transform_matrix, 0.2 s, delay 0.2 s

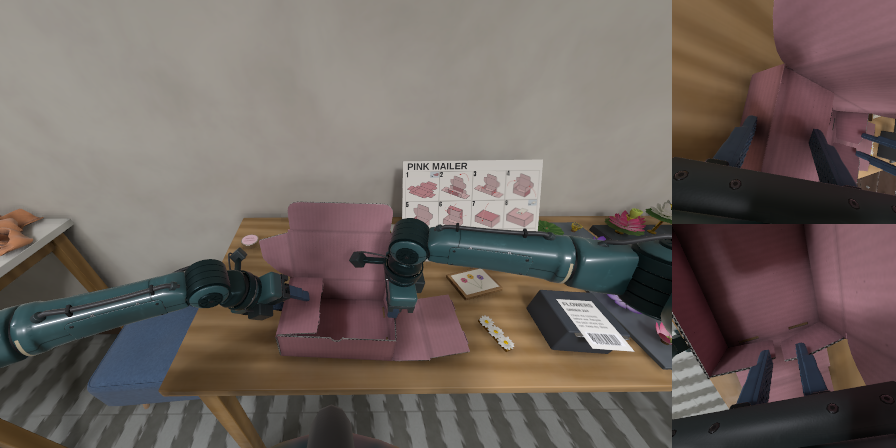R 455 -130 81, 12 -1 -99, 99 -8 13, 28. L 468 93 82, 39 -52 -76, -5 -84 54, 62. Base. Camera 115 -1 559, 80 -1 -60, -2 -100 0
right matrix: 0.083 0.989 0.124 0.455 0.997 -0.081 -0.015 -0.130 -0.004 0.125 -0.992 0.081; gripper: 0.028
left matrix: 0.919 -0.045 0.392 0.468 0.179 -0.837 -0.516 0.093 0.352 0.545 -0.761 0.082; gripper: 0.062
base: 0.000 0.000 0.000

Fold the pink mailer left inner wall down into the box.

right matrix: 0.091 0.994 0.064 0.454 0.996 -0.091 -0.006 -0.131 0.000 0.064 -0.998 0.071; gripper: 0.026
left matrix: 0.907 -0.046 0.418 0.470 0.083 -0.954 -0.287 0.086 0.412 0.295 -0.862 0.058; gripper: 0.048
